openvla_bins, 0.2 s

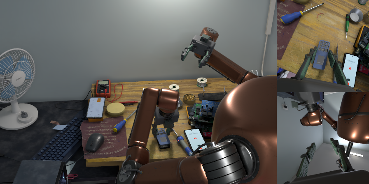R 216 -128 1696, -36 44 -82, 90 40 -18, 62. L 101 172 1844, -6 54 84, 98 -14 16, 46. Camera 1230, -2 -82 -57

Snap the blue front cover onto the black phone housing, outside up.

128 128 128 128 128 128 115 128 129 129 128 128 128 62
